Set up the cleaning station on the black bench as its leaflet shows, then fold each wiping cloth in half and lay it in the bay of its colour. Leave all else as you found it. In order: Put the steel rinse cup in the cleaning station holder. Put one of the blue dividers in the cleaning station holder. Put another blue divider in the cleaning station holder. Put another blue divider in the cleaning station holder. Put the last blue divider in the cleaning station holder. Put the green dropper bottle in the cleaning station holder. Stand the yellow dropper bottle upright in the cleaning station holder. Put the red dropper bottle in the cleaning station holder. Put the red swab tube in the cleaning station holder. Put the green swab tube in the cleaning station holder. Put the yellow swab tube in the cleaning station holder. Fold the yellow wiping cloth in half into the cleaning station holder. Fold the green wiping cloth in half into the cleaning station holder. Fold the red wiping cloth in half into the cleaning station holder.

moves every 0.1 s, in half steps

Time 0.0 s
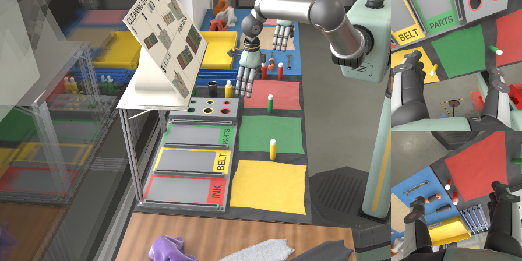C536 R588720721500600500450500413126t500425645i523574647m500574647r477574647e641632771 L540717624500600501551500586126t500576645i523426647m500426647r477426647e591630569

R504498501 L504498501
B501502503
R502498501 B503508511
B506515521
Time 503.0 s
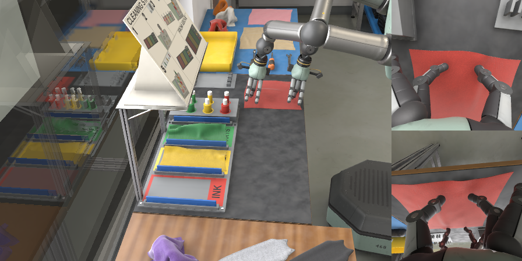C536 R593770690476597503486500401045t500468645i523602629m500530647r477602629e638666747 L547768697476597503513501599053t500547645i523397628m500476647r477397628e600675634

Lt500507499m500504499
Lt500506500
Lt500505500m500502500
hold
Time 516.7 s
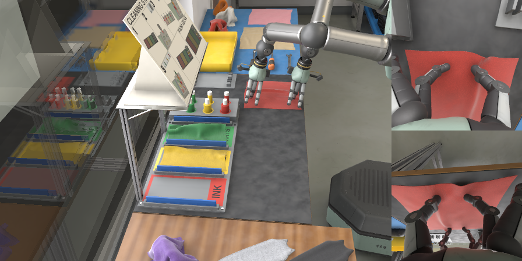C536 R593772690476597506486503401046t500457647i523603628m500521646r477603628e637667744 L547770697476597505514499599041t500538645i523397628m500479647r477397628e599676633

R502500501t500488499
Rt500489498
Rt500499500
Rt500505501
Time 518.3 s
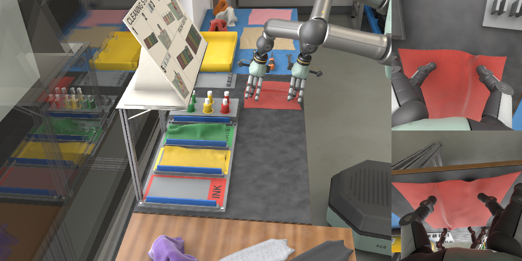C536 R594769694476597504486500401083t500449645i523602629m500550646r477602629e639666750 L548768703476597504514500599081t500550645i523398629m500451647r477398629e600675638

hold
R502500501
hold
hold
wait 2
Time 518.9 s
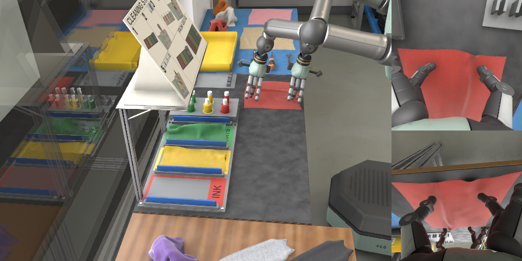C536 R594770694476597504486500401083t500449645i523602629m500550646r477602629e639666750 L548768703476597504514500599083t500551645i523398629m500450647r477398629e600676638

L502502501
L502506499498498499500
L502510499
L502508499
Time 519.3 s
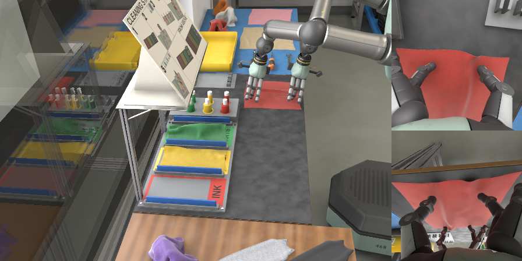C536 R594770694476597504486500401083t500449645i523602629m500550646r477602629e639666750 L548770702476597503513500599083t500551645i523398629m500450647r477398629e600676639

hold
hold
L502498501
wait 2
L502502501
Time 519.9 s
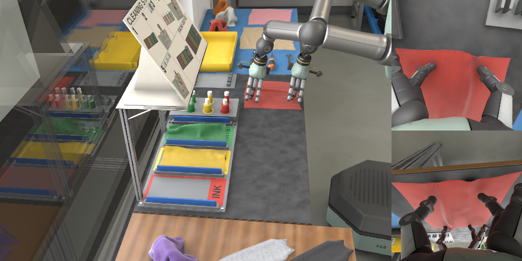C536 R594770694476597504486500401083t500449645i523602629m500550646r477602629e639666750 L548770702476597503513500599083t500551645i523398629m500450647r477398629e600677639

L502506501
L502508499
R502498501 L502510499t500501500
hold
hold
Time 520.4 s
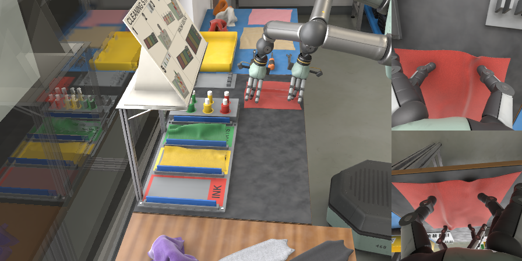C536 R594769694476597504486500401083t500449645i523602629m500550646r477602629e639666750 L548770702476597503513500599083t500551645i523398629m500450646r477398629e600677639

Lt500501500
L502508499
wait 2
Lt500497500m500504500
Lt500493500m500508500
Lt500490500m500511500
Lt500488500m500513500
Lm500513501
Lt500490500m500513501
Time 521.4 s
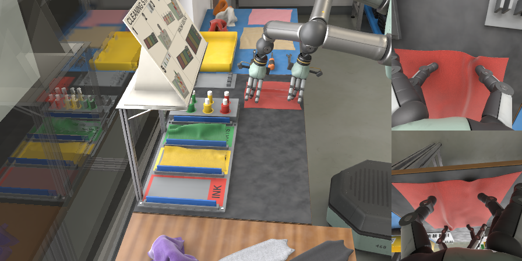C536 R594769694476597504486500401083t500449645i523602629m500550646r477602629e639666750 L548770703476597503513500599073t500547645i523398629m500456646r477398629e600677639

Lm500512500
Lt500492500
Lt500494500m500506500
Lt500489499i500502502m500515498r500502502
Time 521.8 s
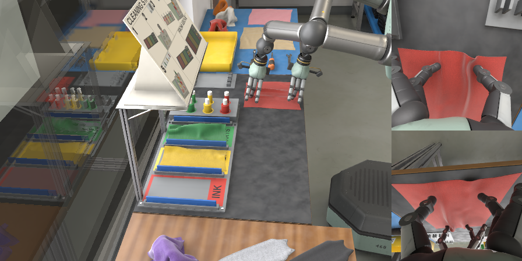C536 R594769694476597504486500401083t500449645i523602629m500550646r477602629e639666750 L548770702476597503513500599065t500543645i523398629m500460646r477398629e600677639

Lt500479496i500505504m500530493r500506505
Lt500471493i500506505m500540487
Lt500470492i500506505m500532488r500506505
Lt500479495i500506505m500514496r500506505
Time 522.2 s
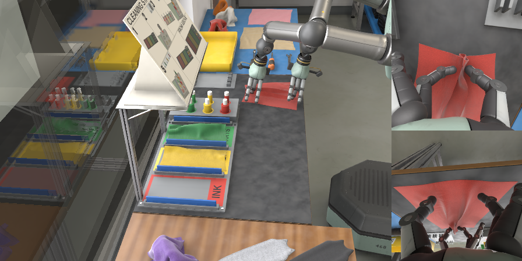C536 R594770694476597504486500401083t500449645i523602629m500550646r477602629e639666750 L548771703476597504513500599006t500520640i523403634m500497636r477403634e600678639

L503504497t500491500i500507505m500499505r500507505
Lt500496502i500507504m500495506r500507505
Lt500499502i500507504m500495504
Lt500499502i500507504m500495503r500505503
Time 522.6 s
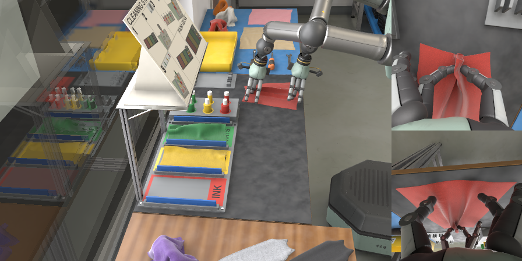C536 R594769694476597504486500401083t500449645i523602629m500550646r477602629e639666750 L548771703476597504513500599005t500515641i523412639m500493642r477411640e600677639

Lt500500502i500506503m500496502r500501501
Lt500501502i500502501m500496502r500499499
Lt500502502i500497498m500496502r500496497
Lt500506503i500482488m500492503r500487490
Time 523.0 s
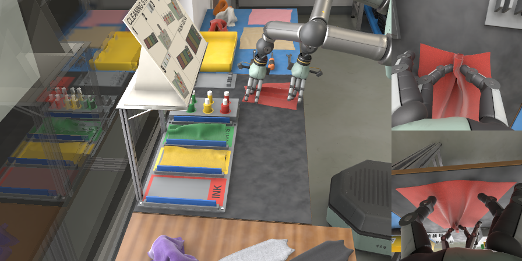C536 R594769694476597504486500401083t500449645i523602629m500550646r477602629e639666750 L548770703476597504513500599009t500515643i523416642m500488645r477412641e600677639

Lt500511503m500490502r500484487
Lt500516503i500487491m500485502r500487489
Lt500522502m500480501
Lt500527502m500477501r500497498
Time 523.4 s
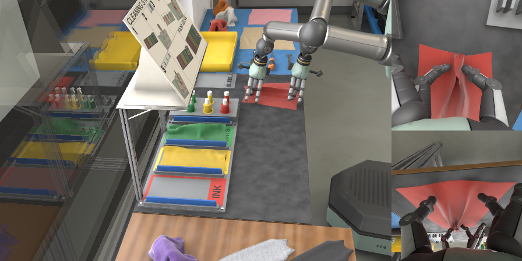C536 R594769694476597504486500401083t500449645i523602629m500550646r477602629e639666750 L548770702476597503513500599025t500521643i523398630m500478646r477401633e600677639

L502500501500500500500t500526501m500479500
Lt500523501m500484500r500496496
Lm500490500
Lm500495500r500498498
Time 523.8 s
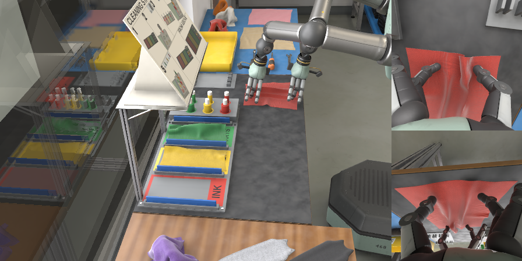C536 R594770694476597504486500401083t500449645i523602629m500550646r477602629e639666750 L548770702476597504513500599067t500544645i523398629m500460646r477398630e600677639

Lt500503500m500498501
Lt500498500m500501501
Lt500495500m500502501
Lt500489500m500504501
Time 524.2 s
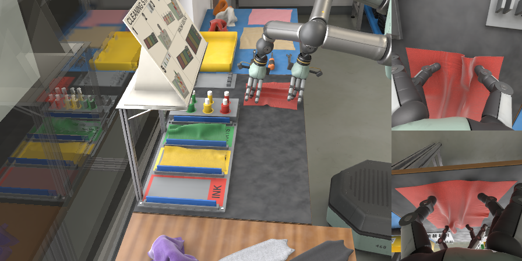C536 R594769694476597504486500401083t500449645i523602629m500550646r477602629e639666750 L548770702476597503513500599067t500545645i523398629m500460646r477397629e600677639

Lt500489500m500505501
L502502501t500489500m500506501
Lt500491500m500507501
Lt500492500m500509500
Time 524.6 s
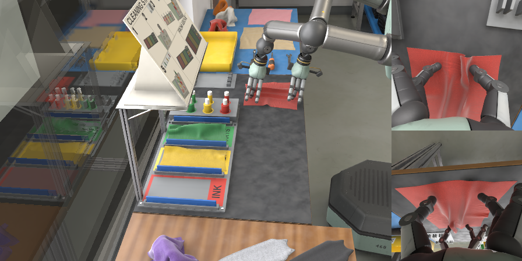C536 R594769694476597504486500401083t500449645i523602629m500550646r477602629e639666750 L548770702476597503513500599054t500534645i523398629m500462647r477397629e600677639

Lm500509500
Lm500510500
Lm500510499
Lt500499500
Lt500505500m500505499
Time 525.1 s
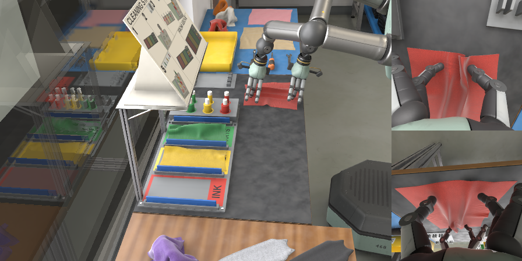C536 R594770694476597504486500401083t500449645i523602629m500550646r477602629e639666750 L548770702476597503513500599044t500530645i523398629m500468647r477397629e600677639

Lt500511500m500496500
L504502501t500517500m500489500
Lt500522500m500483500
Lt500524499m500477500
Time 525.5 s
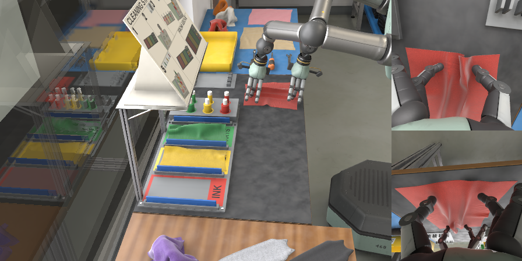C536 R594770694476597504486500401083t500449645i523602629m500550646r477602629e639666750 L548770702476597503513500599061t500543645i523398629m500464646r477397629e600677639

Lt500524497m500474499
Lt500512499m500472497
Lt500507500m500473496
Lt500506501m500479496
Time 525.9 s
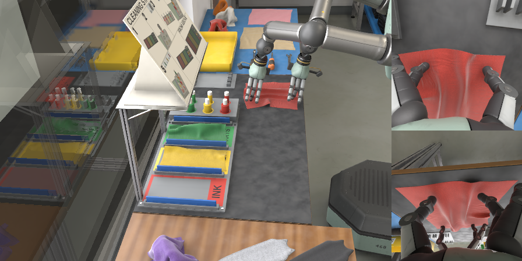C536 R594770694476597504486500401083t500449645i523602629m500550646r477602629e639666750 L548771702476597503513500599112t500563644i523398629m500433645r477397629e600677639

L502500501t500507501m500495501
Lt500508501m500504503
Lt500507500m500508503
L501502502m500505502
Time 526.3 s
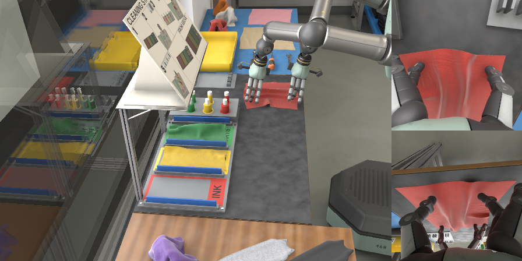C536 R594769694476597504486500401083t500449645i523602629m500550646r477602629e639666750 L548770702476597504513499599121t500569645i523398629m500429646r477397629e600677638

L501504502t500505499
hold
L503502503t500503499m500502501
hold
hold
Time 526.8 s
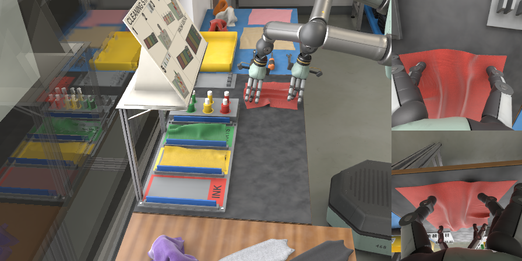C536 R594770694476597504486500401083t500449645i523602629m500550646r477602629e639666750 L548770702476597504513499599123t500571645i523398629m500430646r477397629e600677638

Lt500502499m500503501
hold
Lt500497501m500507502r500501501
Lt500492502i500503503m500512503r500505504
Lt500490503i500506505m500515504r500506505
Lt500492502i500506505m500513503r500506505
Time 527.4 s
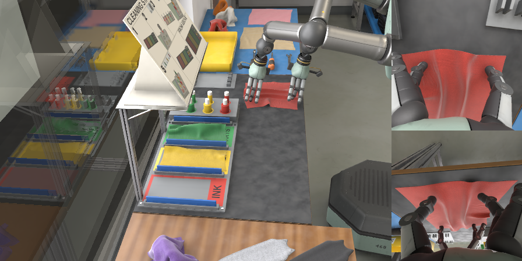C536 R594769694476597504486500401083t500449645i523602629m500550646r477602629e639666750 L548770702476597503513500599116t500568646i523401633m500434648r477402633e600677639

Li500506505m500510502r500506505
Lt500496501i500506505m500507501r500506505
Lt500498501i500507505m500505501r500507505
L502502499t500498500i500502502m500503500
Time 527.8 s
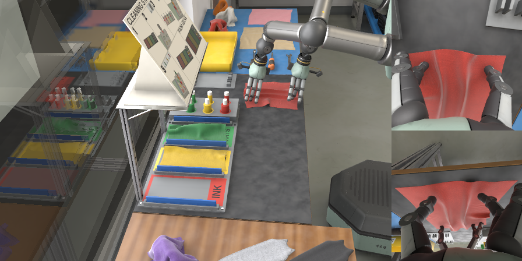C536 R594769694476597504486500401083t500449645i523602629m500550646r477602629e639666750 L548770702476597503513500599113t500567646i523409638m500436648r477409639e600677639

Lt500499500i500498499m500502500r500501501
Li500496497
Lt500499500i500496496r500497497
Li500495496m500501500r500493495
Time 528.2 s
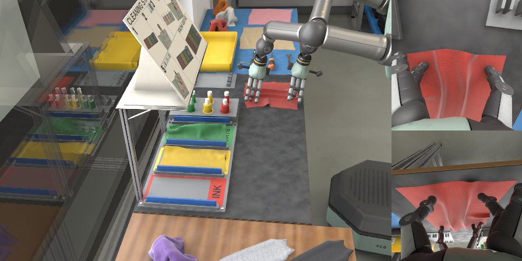C536 R594770694476597504486500401083t500449645i523602629m500550646r477602629e639666750 L548770702476597503513500599114t500567646i523405636m500436647r477409638e600677639

Li500498498r500493494
Li500499499r500492494
Lt500499500i500499499r500494495
Li500498498
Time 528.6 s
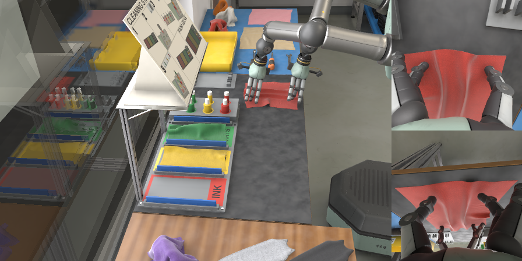C536 R594769694476597504486500401083t500449645i523602629m500550646r477602629e639666750 L548770702476597503513500599114t500567645i523403634m500436647r477403634e600677639

Li500498498r500496496
R492498498 L502500499502500501500i500498498
R479498494502500499500 L502498499504500499500
R474500490504500499500 L502498499507500498500
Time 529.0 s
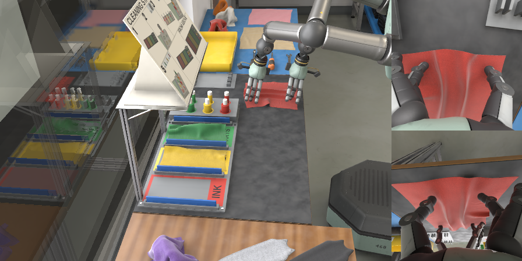C536 R591769693476597505486501401083t500449645i523602629m500550646r477602629e638666748 L548770702476597505513498599113t500567645i523401632m500436647r477404634e600677637

R470500489506500500500 L502496499509502499500t500502500i500497498m500497500r500494495
R473504487506500500500 Lt500503500m500495500
R474508488506500500500 Li500498498r500494494
R483506493504500499500 Lm500495499r500497497
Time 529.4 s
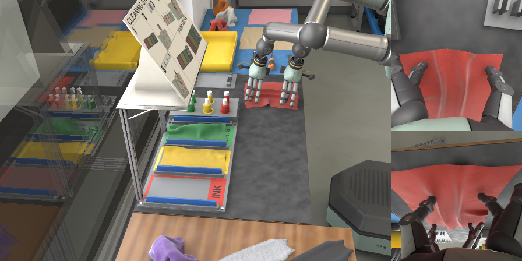C536 R584771691477597509486506401083t500449645i523602629m500550646r477602629e637668740 L548769702477597508514495599118t500570645i523398630m500433647r477399631e599677635

R494502498502500501500 Lr500498498
Lm500496499r500498498
R502498501 Lm500496499
Lr500496497
hold
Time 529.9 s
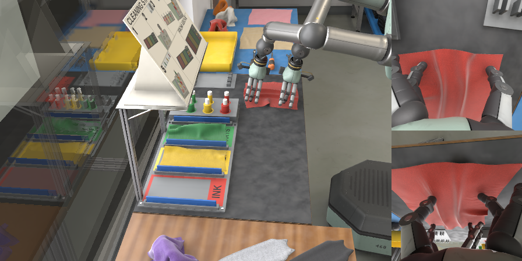C536 R584771690477597510486507401083t500449645i523602629m500550646r477602629e637669738 L548769702477597508514495599120t500570645i523398629m500432647r477400631e599677635

R502500501 Lr500498498
R502502501 L502502499m500496498
R502504501
hold
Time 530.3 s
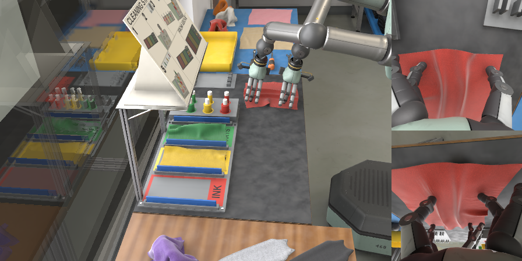C536 R584771690477597510486507401083t500449645i523602629m500549646r477602629e637669738 L548770702477597508514495599121t500570645i523398629m500431646r477398629e599677635

hold
Rm500501501 L501500498m500499500
R504502499 L500500494t500496500m500505501
R505502497 L499500489t500493500m500509501
R504504495 L497502489t500490499m500511500
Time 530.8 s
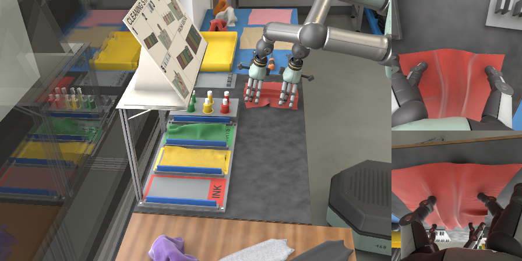C536 R584771690476597509486506401082t500449645i523602629m500549647r477602629e637669739 L548770701477597508514495599113t500566645i523398629m500435646r477398629e599677634

R504504493 L497502489502500499500t500491499m500512500
R507502492 L497502491t500493499m500512500
R507504492m500504500 L497500491t500494500m500507501
R507504492m500505500 L497500491t500494500m500508501
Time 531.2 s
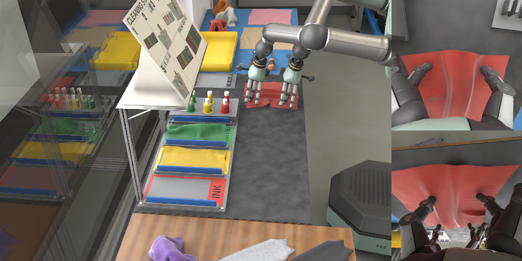C536 R584771689476597509486506401080t500449645i523602629m500546647r477602629e637669738 L547770698477597508513495599094t500557645i523398629m500445646r477398629e599677632

R507502492m500507500 L497502491t500501501m500509501
R507502492 L499502491t500492501i500501502m500522500r500504504
R505502491m500508500 L497500491t500480500i500504503m500536496r500506505
R505504491 L496500493t500473498i500506505m500541492r500506505
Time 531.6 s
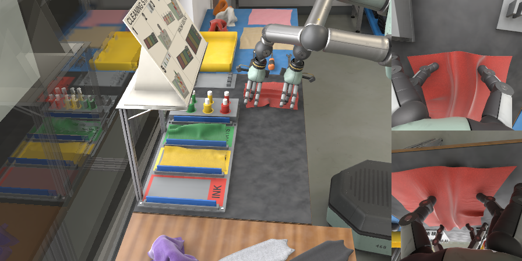C536 R584771687476597510486506401081t500449645i523602629m500547647r477602629e636670737 L546770696477597508513495599067t500549646i523399630m500464646r477401632e599677630

R507502492m500508500 L499500491t500503499i500499499m500485501r500497497
R507502492m500509500 L499498489m500471504
R507502492m500509500 L499496489i500496497
R507502492m500508500 L498500487m500479500
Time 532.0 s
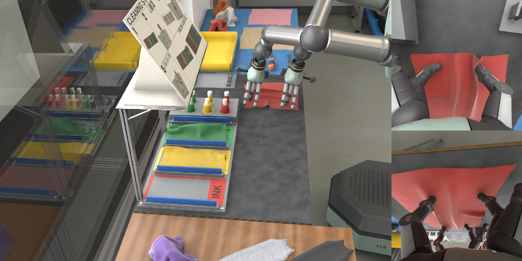C536 R585771686476597509486506401084t500449645i523602629m500550647r477602629e636670736 L545769694477597509514494599071t500549645i523398629m500461647r477398630e599677628

R504502493 L498502487m500483499
R504504493 L498504487t500501500m500484499
R505504491 L498502487m500487499
R505502491m500507499 L498502487m500489499
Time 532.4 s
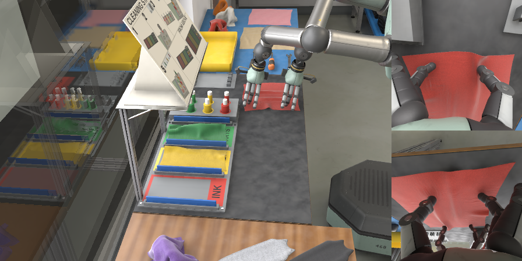C536 R585771685476597509486506401084t500449645i523602629m500550647r477602629e636670735 L545769692477597509514494599085t500551645i523397629m500448646r477398629e599677626

R507502492 L498502487
L499502489m500494500
Rm500503499 Lm500495500
R502502499m500502500 Lm500496501
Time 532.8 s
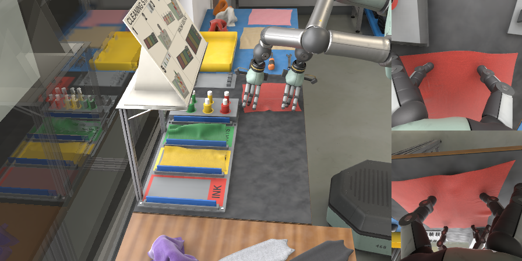C536 R586771684476597509486506401087t500449645i523602629m500554646r477602629e636670734 L544769690477597509514494599087t500551645i523397629m500446646r477398629e599677625

Rm500501500 Lm500497501
Lt500501500
R504500501t500503500m500495500 L500502500t500497500m500504500
R503496503500498500500t500506500m500491500 L499500502500498500500t500494500m500508500
R505494506498498499500t500510500m500488500 L501496504499498502500t500491500m500512500
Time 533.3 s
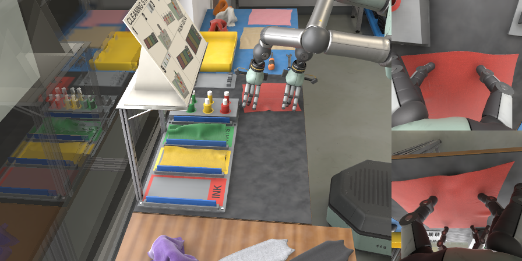C536 R586771684477597509487506401078t500452645i523602629m500548646r477602629e636670734 L544769690477597508513495599080t500548645i523397629m500450646r477398629e599677625

R506490508498496499500m500488501 L502492507499498502500t500491500m500512500
R507490511498496499500t500506500m500494501 L501492509498496501500m500511500
R507494512498496501500t500504500m500495500 L502494507t500495500m500505500
R507496512496498501500t500499500m500498500 L502496507498496501500t500496500m500504500
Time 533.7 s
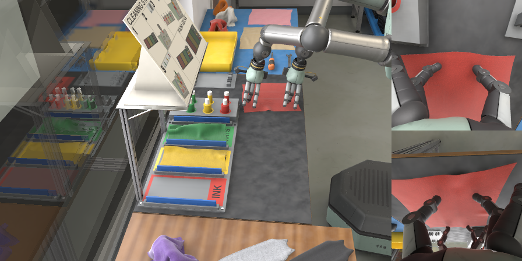C536 R587770686476597506490504401062t500459645i523602629m500539647r477602629e637669738 L543768691476597506510496599061t500541645i523397629m500462647r477398629e599676627

R509498513496498499500t500507499i500498502m500487498r500498502 L501496509498496501500t500499499i500501501m500509499r500501501
R508500515498496499500t500502500i500501500m500498500r500501500 L501498511498498499500i500501500m500501500r500499500
R508500515498496501500t500504500m500495500r500501500 L501500509496498499500t500499500i500501500m500501500
R506498514t500501501m500504501 L500500506496496501500t500498500i500499499m500497500
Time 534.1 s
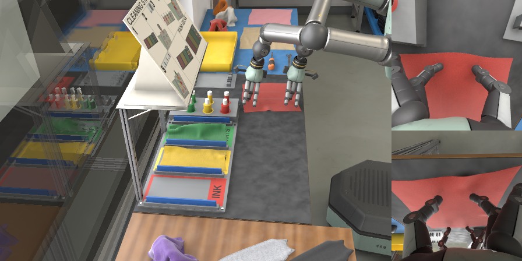C536 R588770689476597504492502400053t500462645i523602630m500533646r477603629e637668743 L543769693476597503508499600056t500540645i523399630m500465646r477397629e599676631

R507500512498498499500 L502500507498496501500m500499500
R505502510498496499500m500503500 L503502505
R506506508 L501504504
R505506506 L501504504498498499500
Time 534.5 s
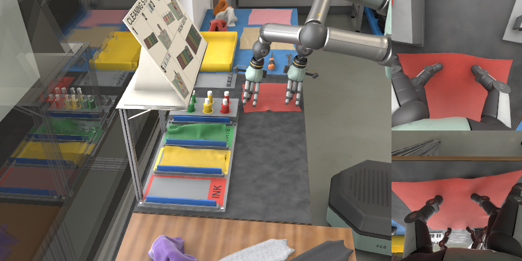C536 R589771691477597503494501400056t500463645i523602630m500536647r477603629e637668747 L543769694476597502506499600056t500538645i523397629m500464646r477399630e599677633

R503504503t500500499 L503504503
R503502503 L504502501499500502500
hold
hold
